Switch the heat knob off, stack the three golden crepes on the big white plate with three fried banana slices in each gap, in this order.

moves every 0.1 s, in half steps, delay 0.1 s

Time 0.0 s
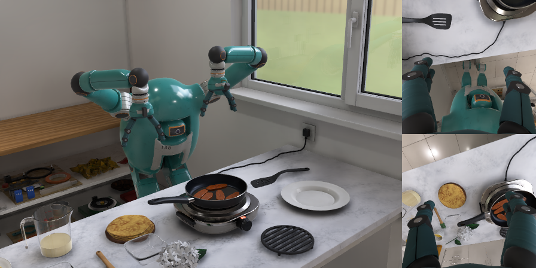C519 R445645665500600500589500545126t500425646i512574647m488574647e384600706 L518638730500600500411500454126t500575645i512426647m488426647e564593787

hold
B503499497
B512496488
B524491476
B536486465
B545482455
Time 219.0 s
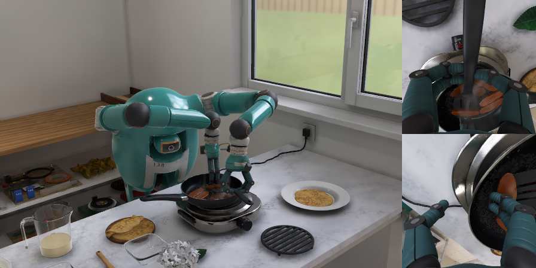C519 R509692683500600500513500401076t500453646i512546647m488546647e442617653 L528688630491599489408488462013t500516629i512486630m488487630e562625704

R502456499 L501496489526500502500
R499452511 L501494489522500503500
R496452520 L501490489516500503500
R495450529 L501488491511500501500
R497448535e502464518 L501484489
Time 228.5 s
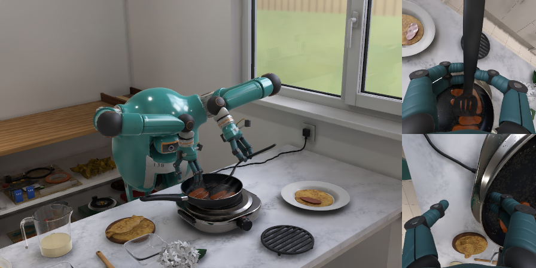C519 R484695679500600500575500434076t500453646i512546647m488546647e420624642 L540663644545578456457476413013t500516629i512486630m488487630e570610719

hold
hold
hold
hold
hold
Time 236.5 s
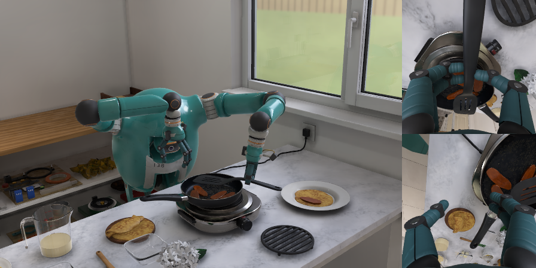C519 R473669669500600500588500453076t500453646i512546647m488546647e402612644 L541683643482598497481493402013t500516629i512486630m488487630e574627716

hold
hold
hold
hold
hold
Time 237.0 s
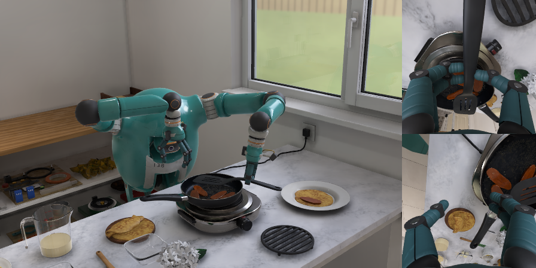C519 R473669669500600500588500453076t500453646i512546647m488546647e402612644 L541683643482598497481493402013t500516629i512486630m488487630e574627716

hold
hold
hold
hold
hold
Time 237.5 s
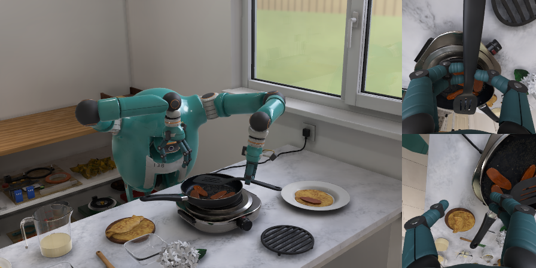C519 R473669669500600500588500453076t500453646i512546647m488546647e402612644 L541683643482598497481493402013t500516629i512486630m488487630e574627716

hold
hold
hold
hold
hold
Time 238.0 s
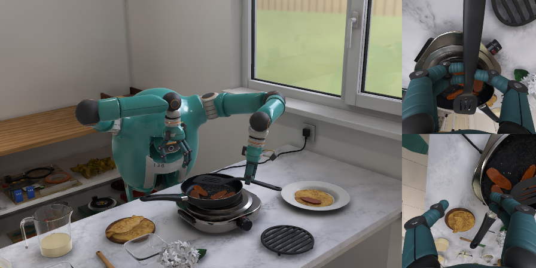C519 R473669669500600500588500453076t500453646i512546647m488546647e402612644 L541683643482598497481493402013t500516629i512486630m488487630e574627716

hold
hold
hold
hold
hold
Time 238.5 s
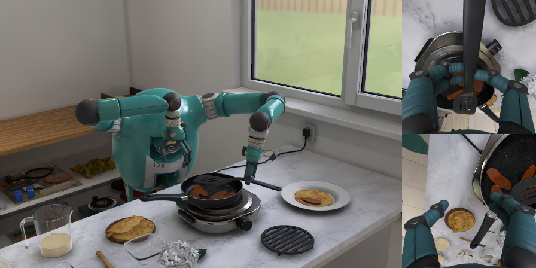C519 R473669669500600500588500453076t500453646i512546647m488546647e402612644 L541683643482598497481493402013t500516629i512486630m488487630e574627716

hold
hold
hold
hold
hold
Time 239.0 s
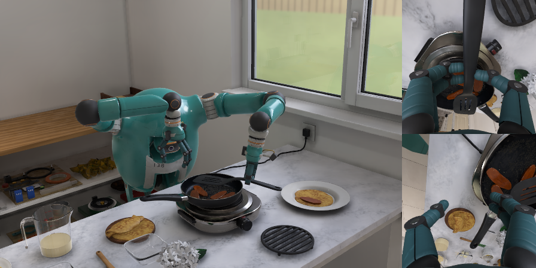C519 R473669669500600500588500453076t500453646i512546647m488546647e402612644 L541683643482598497481493402013t500516629i512486630m488487630e574627716

hold
hold
hold
hold
hold
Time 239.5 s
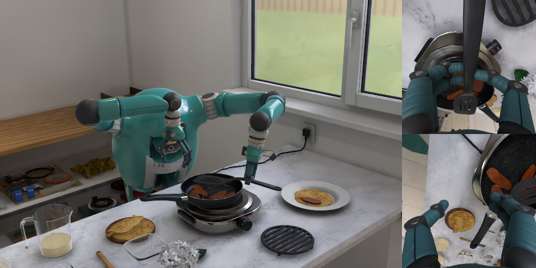C519 R473669669500600500588500453076t500453646i512546647m488546647e402612644 L541683643482598497481493402013t500516629i512486630m488487630e574627716

hold
hold
hold
hold
hold
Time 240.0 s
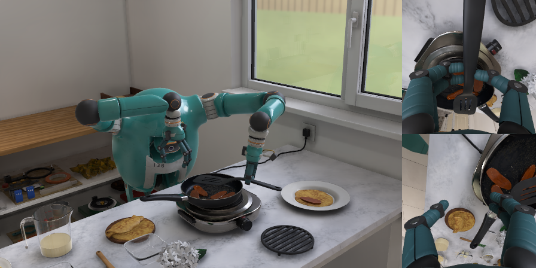C519 R473669669500600500588500453076t500453646i512546647m488546647e402612644 L541683643482598497481493402013t500516629i512486630m488487630e574627716

hold
hold
hold
hold
hold
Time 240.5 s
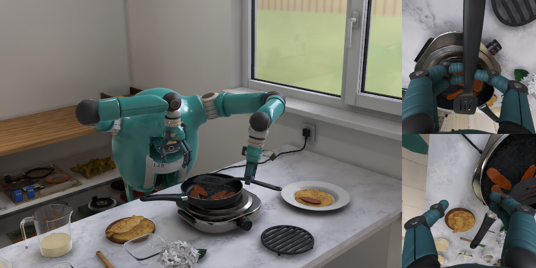C519 R473669669500600500588500453076t500453646i512546647m488546647e402612644 L541683643482598497481493402013t500516629i512486630m488487630e574627716

hold
hold
hold
hold
hold
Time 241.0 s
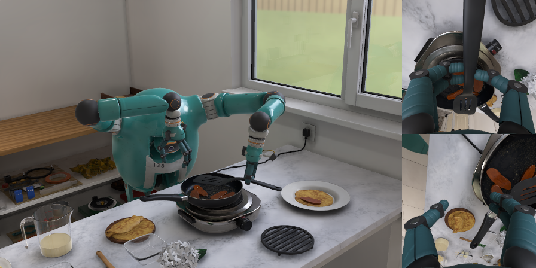C519 R473669669500600500588500453076t500453646i512546647m488546647e402612644 L541683643482598497481493402013t500516629i512486630m488487630e574627716

hold
hold
hold
hold
hold
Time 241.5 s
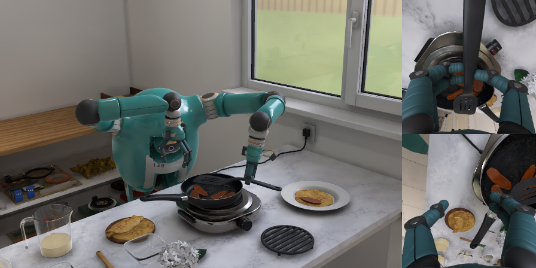C519 R473669669500600500588500453076t500453646i512546647m488546647e402612644 L541683643482598497481493402013t500516629i512486630m488487630e574627716

hold
hold
hold
hold
hold
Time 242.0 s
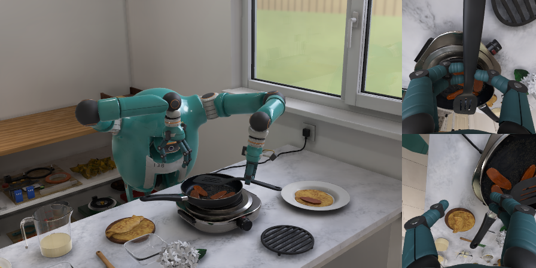C519 R473669669500600500588500453076t500453646i512546647m488546647e402612644 L541683643482598497481493402013t500516629i512486630m488487630e574627716

hold
hold
hold
R515500489499498496500 L515482489496510495500e491484492
R532500477496498493500 L532464475493518492500
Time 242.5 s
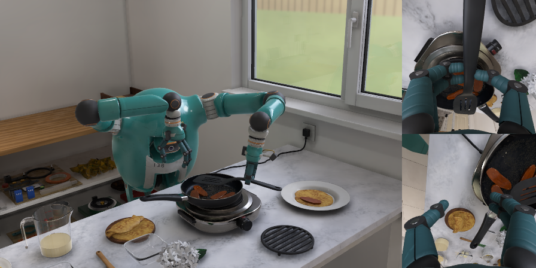C519 R473669669500600500588500453076t500453646i512546647m488546647e402612644 L541683643482598497481493402013t500516629i512486630m488487630e574627716

R542500467495498491500 L543452463491524490500
R547504464495498491500 L548454461490526489500
R553502462494498489500 L549444457487528487500t500486491i500513493
R557506461494498487500 L550446459489528487500
R562518457494496487500 L548452461490526489500
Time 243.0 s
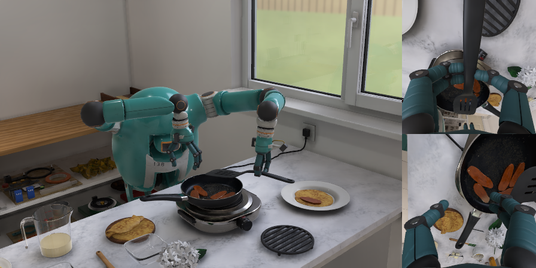C519 R486669659509600496589490455076t500453646i512546647m488546647e409614643 L553670633491599491456488411013t500516629i512486630m488487630e567621711

R564528452494496487500 L547460464490524489500
R566536451494498487500 L542468467490524489500
R566540451493498485500 L536472469490522489500
R560538457492498488500e534524500 L533476472491518492500
R550530465495498491500e528518501 L526482477494514494500
